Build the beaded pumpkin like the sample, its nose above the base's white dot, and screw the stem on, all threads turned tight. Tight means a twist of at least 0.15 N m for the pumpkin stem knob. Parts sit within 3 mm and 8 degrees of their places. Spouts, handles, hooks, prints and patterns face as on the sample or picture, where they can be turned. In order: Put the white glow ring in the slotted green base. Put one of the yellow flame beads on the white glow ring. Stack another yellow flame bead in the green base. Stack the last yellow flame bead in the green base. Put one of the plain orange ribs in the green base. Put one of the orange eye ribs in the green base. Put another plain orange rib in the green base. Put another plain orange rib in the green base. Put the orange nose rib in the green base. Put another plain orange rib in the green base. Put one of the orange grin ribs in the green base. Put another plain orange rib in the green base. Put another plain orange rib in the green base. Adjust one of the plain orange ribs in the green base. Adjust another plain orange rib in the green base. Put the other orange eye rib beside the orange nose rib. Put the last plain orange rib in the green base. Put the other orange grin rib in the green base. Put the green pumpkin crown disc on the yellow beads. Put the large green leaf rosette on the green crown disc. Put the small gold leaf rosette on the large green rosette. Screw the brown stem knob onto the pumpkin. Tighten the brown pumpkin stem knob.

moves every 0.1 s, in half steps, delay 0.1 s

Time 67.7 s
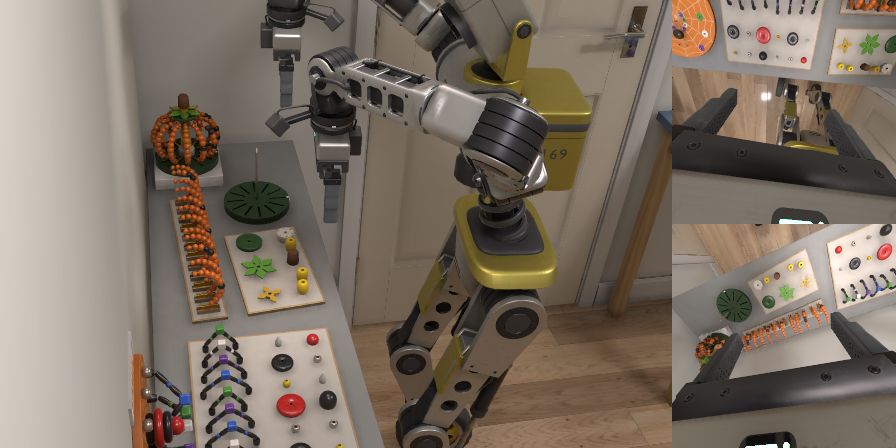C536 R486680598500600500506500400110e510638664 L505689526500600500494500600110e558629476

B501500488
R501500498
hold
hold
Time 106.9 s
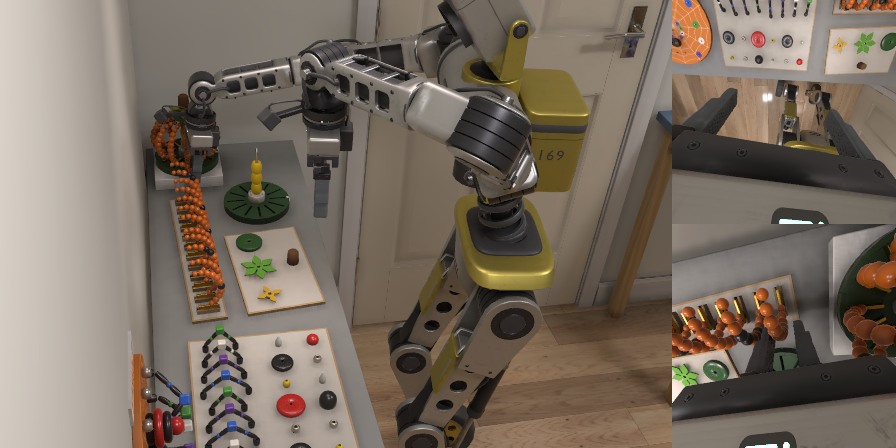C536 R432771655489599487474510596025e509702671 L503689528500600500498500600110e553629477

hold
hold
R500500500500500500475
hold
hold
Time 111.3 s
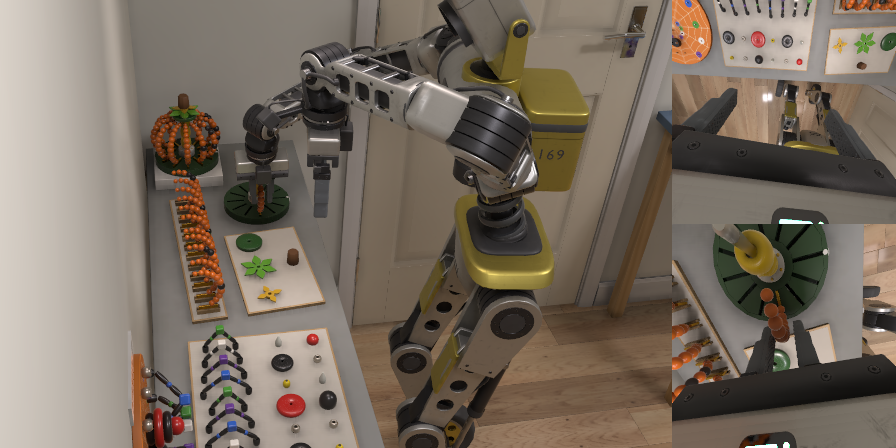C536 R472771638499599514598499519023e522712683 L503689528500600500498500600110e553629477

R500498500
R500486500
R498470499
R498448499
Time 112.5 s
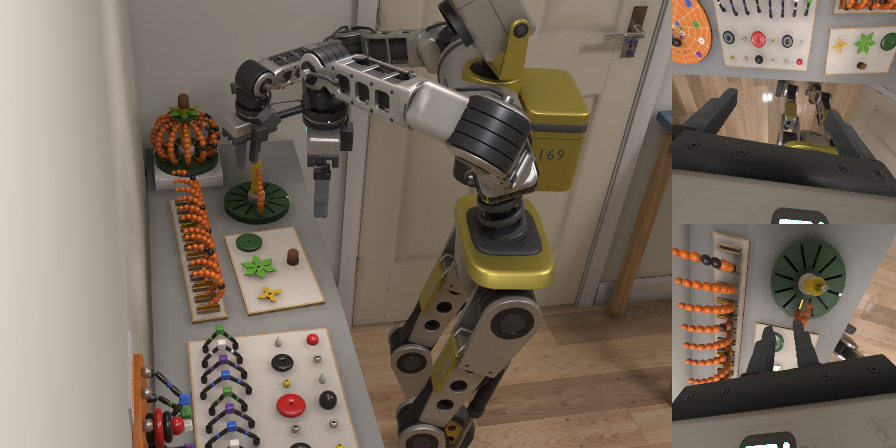C536 R462749641490599509571501570023e518700687 L503689528500600500498500600110e553629477

R438516515498422504500
R439516513497422503500
R439516512497422503500
R439516512497428503500
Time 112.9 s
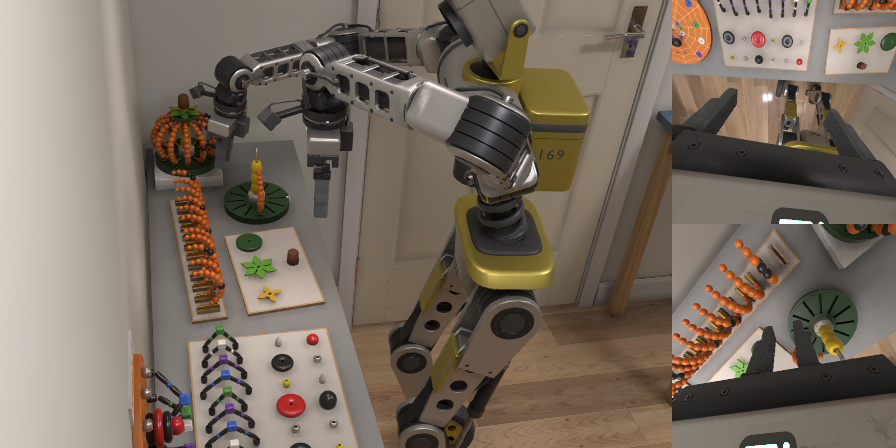C536 R448752645486599499521504598023e516699685 L503689528500600500498500600110e553629477

R441514512497436501500
R456514510500458500500
R470512508500480500500
R485508504
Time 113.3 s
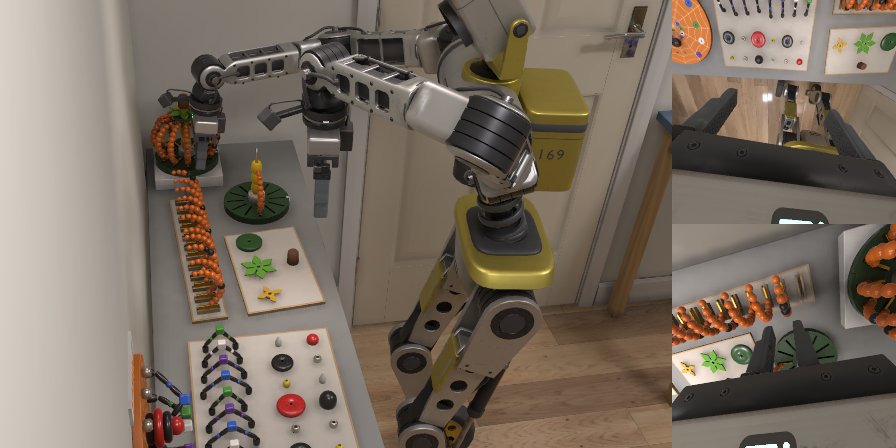C536 R437755647488599491479506598023e510697677 L503689528500600500498500600110e553629477

R495502502
hold
hold
R500514500
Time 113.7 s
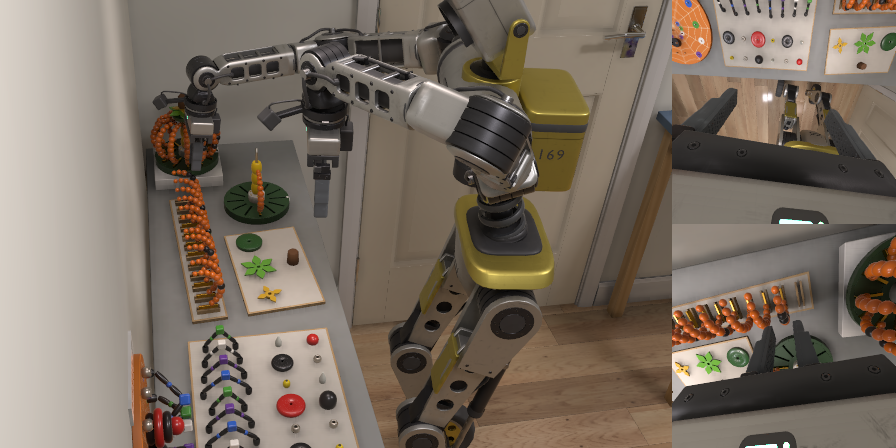C536 R434756648489599491474506596023e509697675 L503689528500600500498500600110e553629477

R501530498
R503548497
R503558497
R501552498
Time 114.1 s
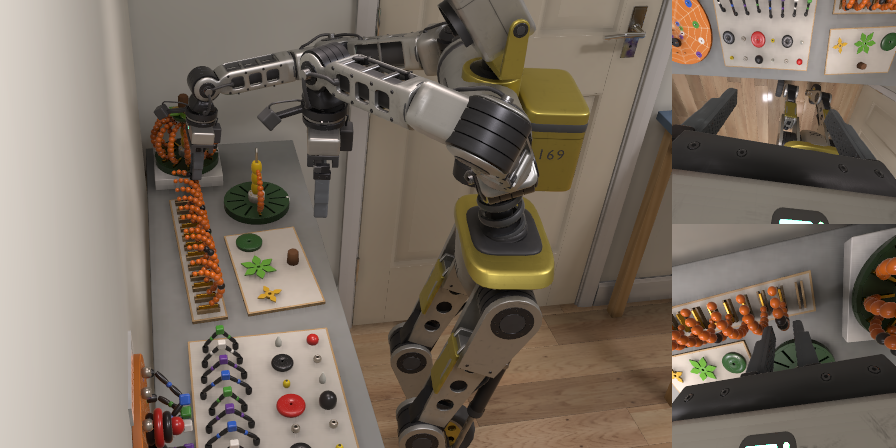C536 R435764647489599491474506596023e509700674 L503689528500600500498500600110e553629477

R500538500
R500518500
R500506500
hold
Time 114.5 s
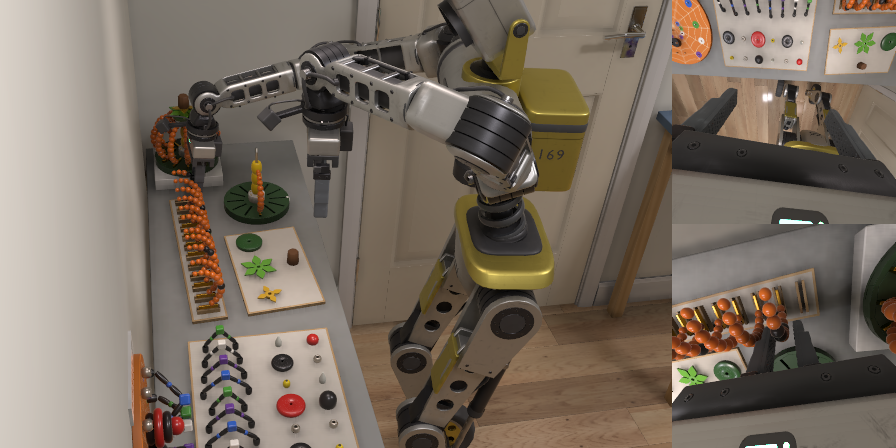C536 R435771647489599491474506596023e509703671 L503689528500600500498500600110e553629477

R500500500499500502477
hold
R500500500500500500500
hold
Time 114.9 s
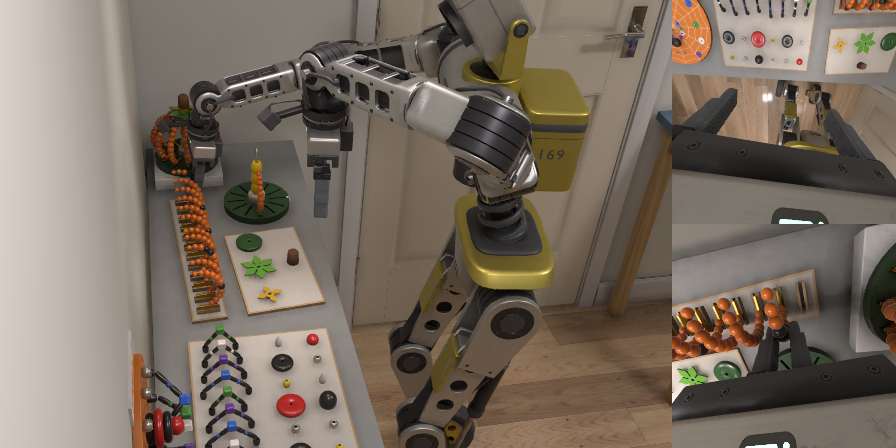C536 R435771647488599490474506596014e510703672 L503689528500600500498500600110e553629477

hold
R500500500
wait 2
R500488500
R501474503
R506460507
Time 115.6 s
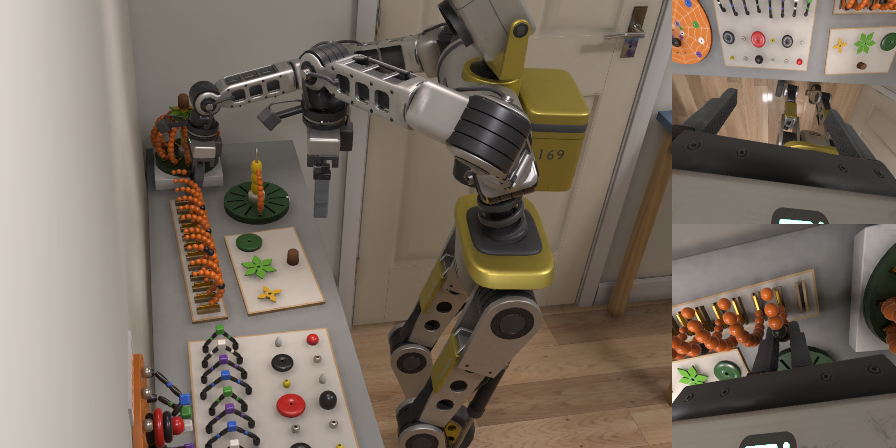C536 R435771647488599491474506596014e509703672 L503689528500600500498500600110e553629477

R515454516500498500500
R534456531500492500500
R555466548502486501500
R579478563503478499500
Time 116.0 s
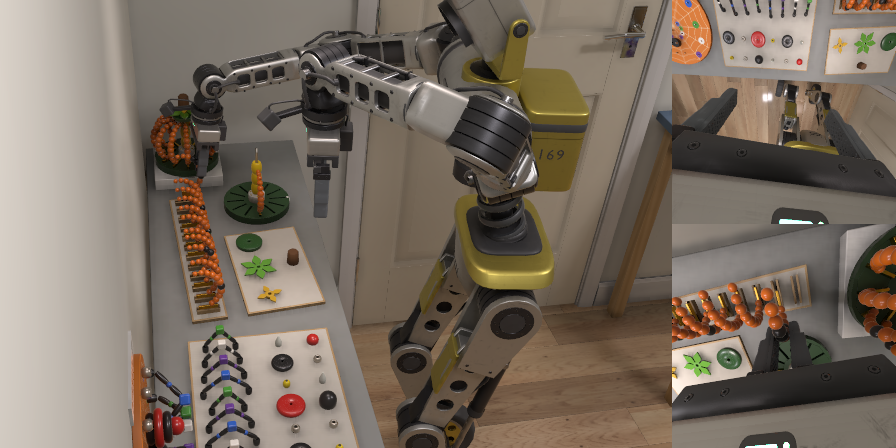C536 R438761651488599491471506596014e513700680 L503689528500600500498500600110e553629477

R592490572503470499500
R601500571504466502500
R605508564504466502500
R603514548504468500500
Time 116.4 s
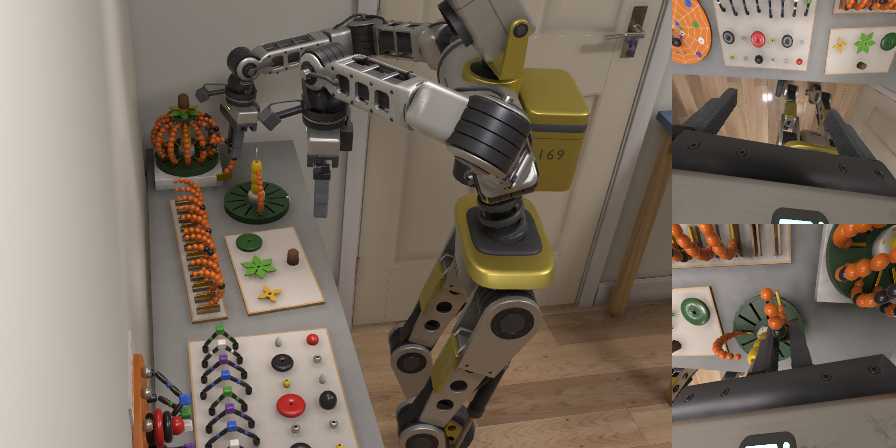C536 R457758666488599491453502588014e529697699 L503689528500600500498500600110e553629477

R596520531502472501500
R577522509502480501500
R556522489500488500500
R531520477
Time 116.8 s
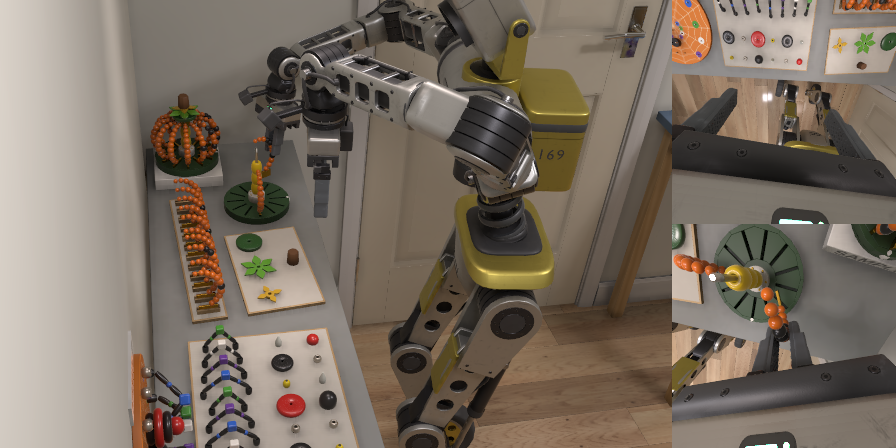C536 R477762673489599491436500577014e546692710 L503689528500600500498500600110e553629477

R513518477500498500500
R504510486
hold
hold
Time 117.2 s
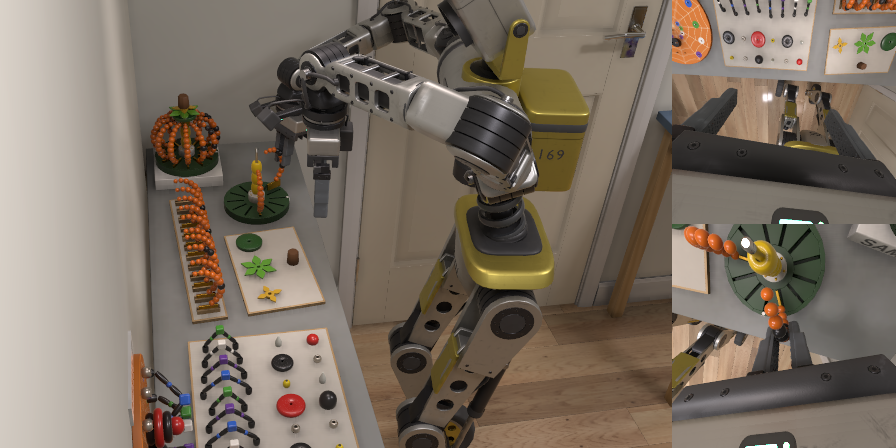C536 R482765669489599491434500575014e547692710 L503689528500600500498500600110e553629477

R500506500
R499512497500502500500
R499516497
R501518498
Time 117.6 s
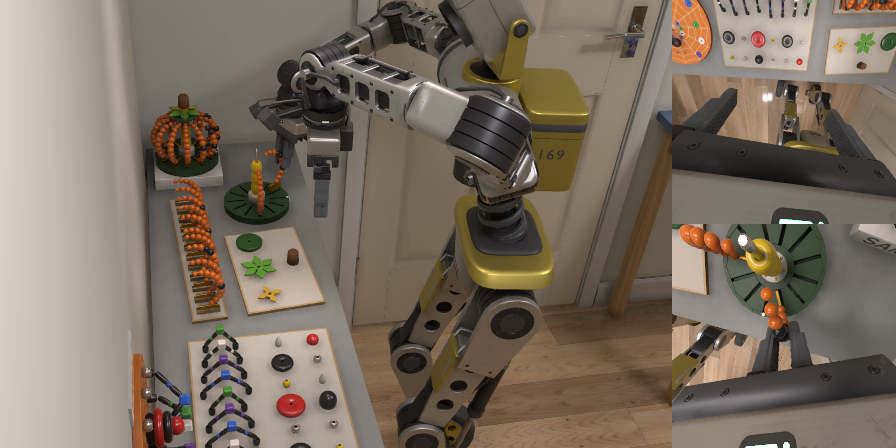C536 R482767668489599491434500575014e547693710 L503689528500600500498500600110e553629477

R500520500502500501500
R500518500504500502500
R500520500
hold
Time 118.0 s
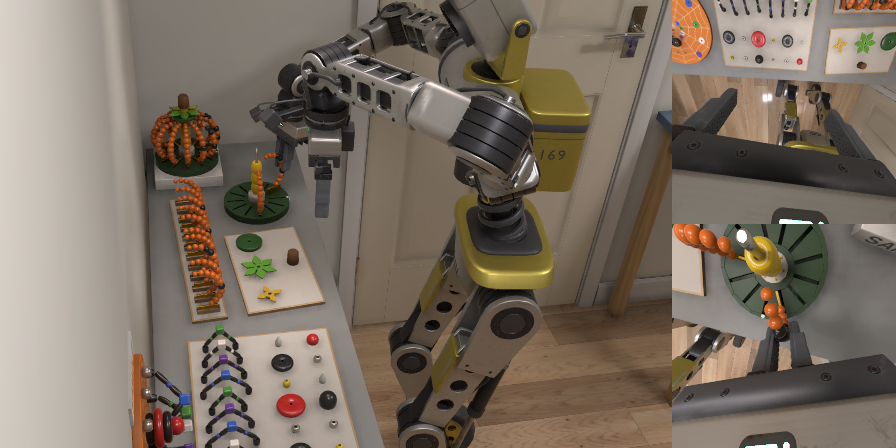C536 R482768668488599492434499576014e547694709 L503689528500600500498500600110e553629477

hold
R502510501
R501500503
R499490502502502501500
R499482502
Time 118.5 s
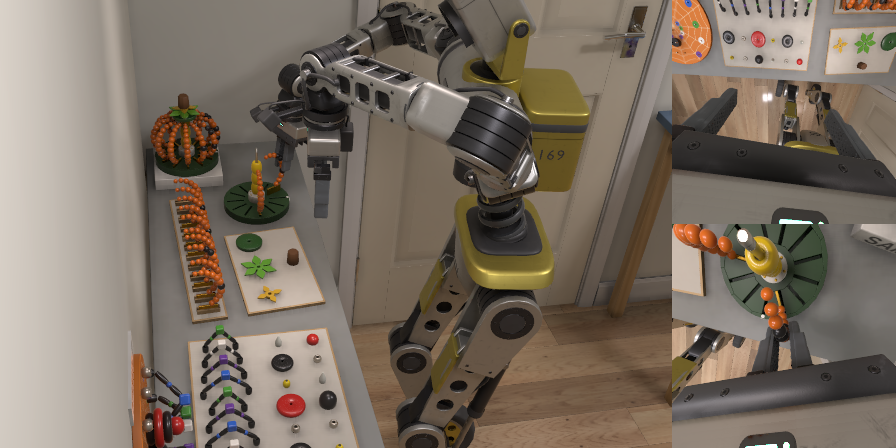C536 R482768668488599492434499576014e547694710 L503689528500600500498500600110e553629476

R499486502
R499494502
hold
hold
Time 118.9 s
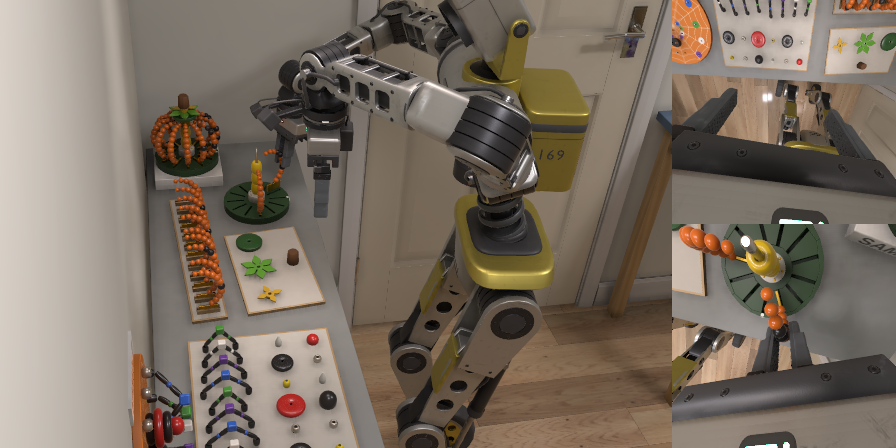C536 R482766669488599493435498576014e547693710 L503689528500600500498500600110e553629477

R500506500
R500512500
R500516500
R500516500
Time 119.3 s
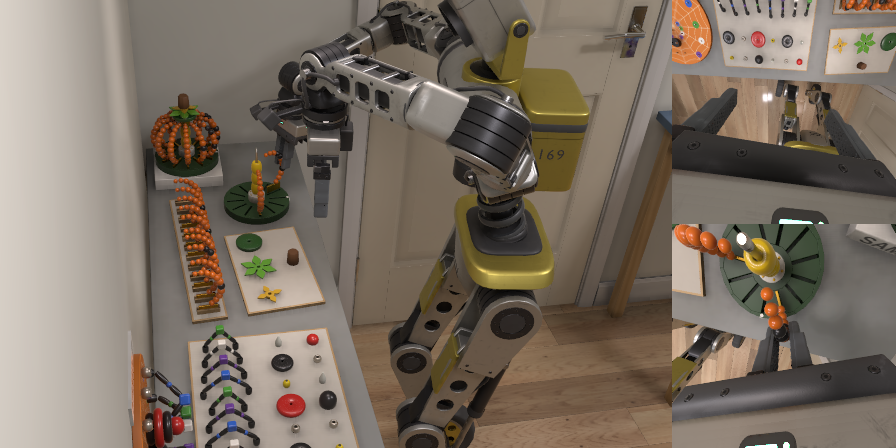C536 R482768669488599493435498576014e547693710 L503689528500600500498500600110e553629477

R500518500
R500518500
hold
hold
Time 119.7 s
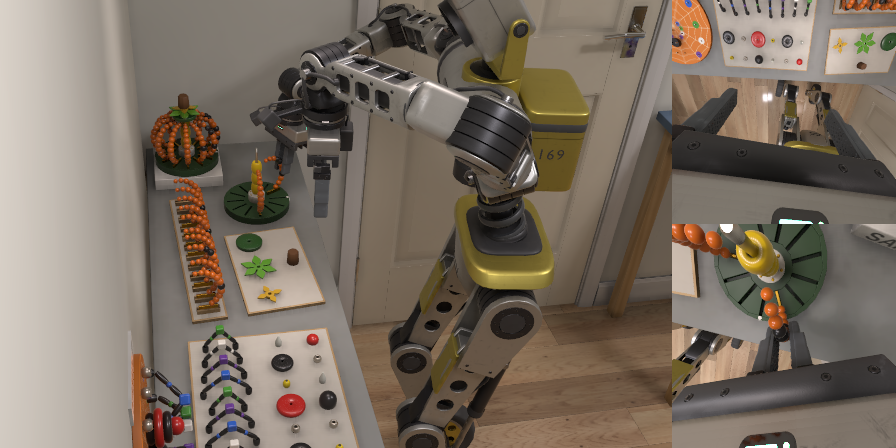C536 R482771669488599493435498576014e547695709 L503689528500600500498500600110e553629477

R500500500
hold
R500500500500500500510
R500500500500500500509
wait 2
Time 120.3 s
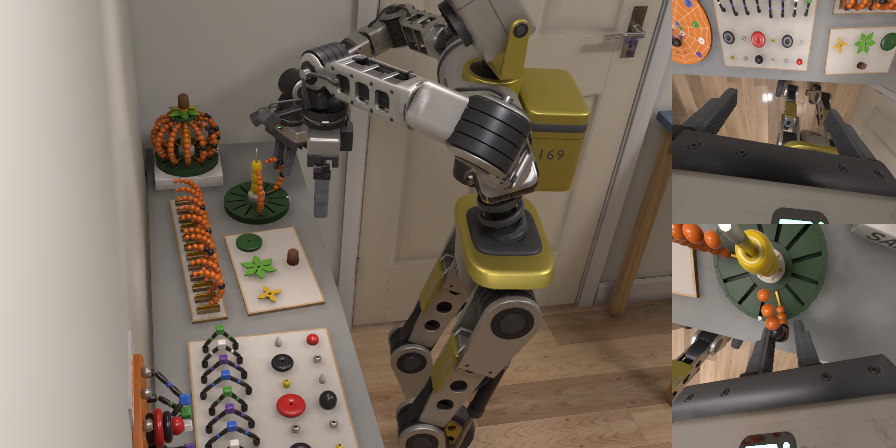C536 R482771669488599493435498576023e547695709 L503689528500600500498500600110e553629477

R500498500
R500486500
R500468500
R500442500
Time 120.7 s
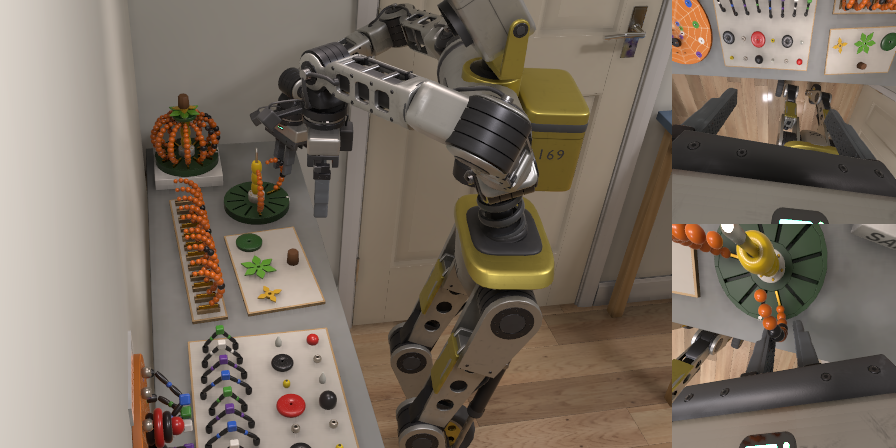C536 R482770669488599493435498576023e547694709 L503689528500600500498500600110e553629477

R497422497500502500500
R489412490498504499500
R474414479498508499500
R451424462497518497500
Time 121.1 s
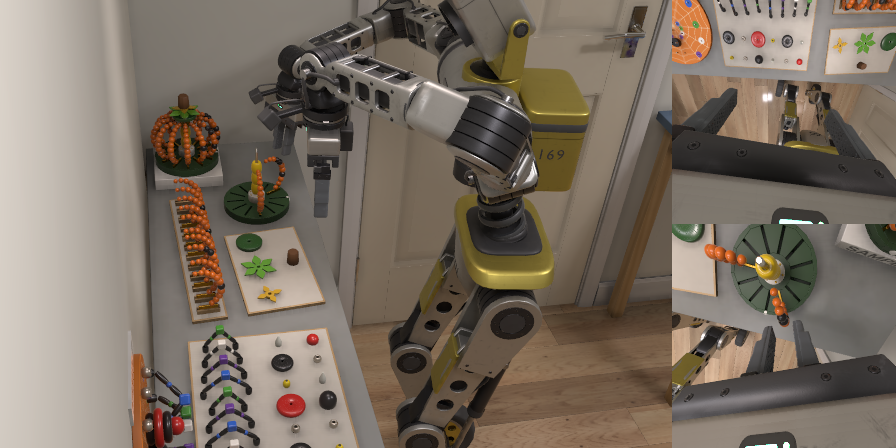C536 R481755668487599492436498577023e548690711 L503689528500600500498500600110e553629477

R428440447495528496500e416512459
R407466435495532496500e401514443
R394490429495534497500
R391518432495534497500
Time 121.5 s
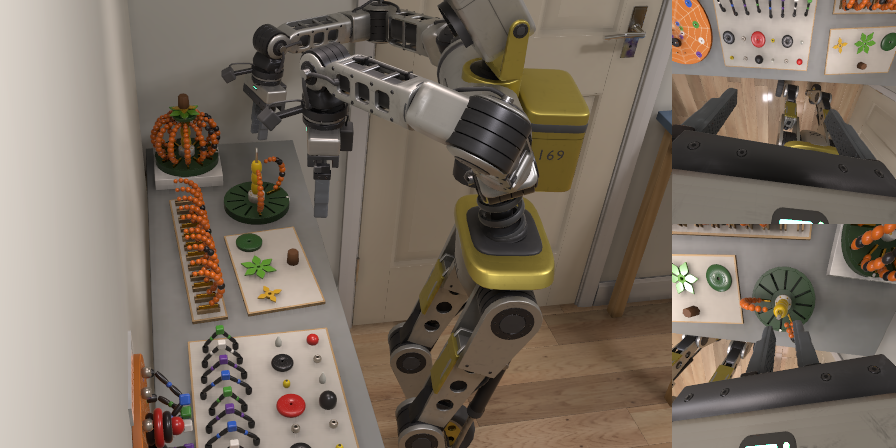C536 R466742657489599492451502587023e532692702 L503689528500600500498500600110e553629477

R394540438494532499500
R409556449496522500500
R425562461497512501500
R449552476
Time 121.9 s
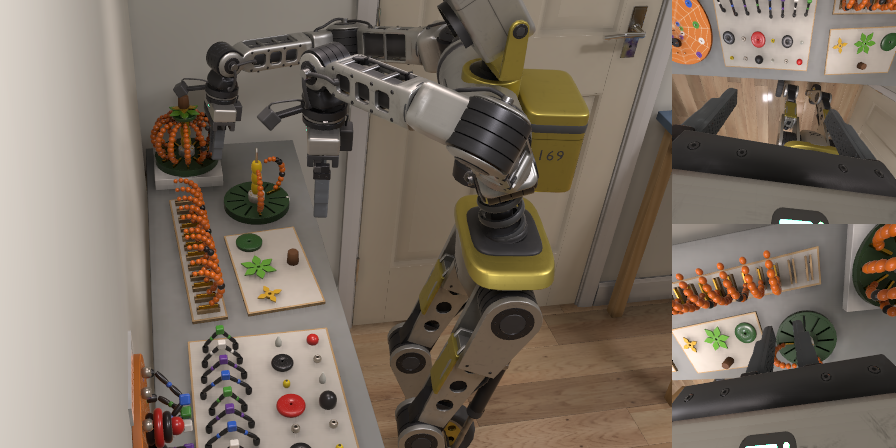C536 R444748643489599490472507596023e514696683 L503689528500600500498500600110e553629477

R472536489
R488520497
R497510501
R499502502502500501500
